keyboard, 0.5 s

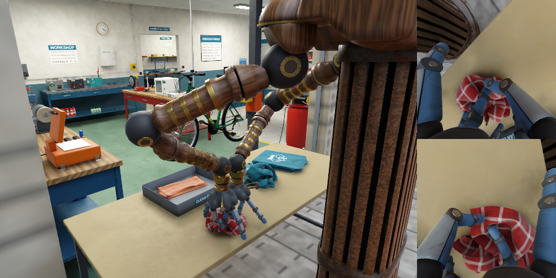R 121 774 1219, 0 100 0, -54 1 -84, 21, tips 0 -21 174, 144 0 159, 0 19 173, -143 0 160. L 48 727 1073, 3 100 2, -73 3 -68, 0, tips 0 5 178, 116 0 177, -10 -4 181, -115 0 177. Base. Camera 789, -1 29 96, 100 3 0

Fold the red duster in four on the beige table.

R> f3 x12 thumb 0 -4 7 index -12 0 8 middle 0 10 10 ring 12 0 7
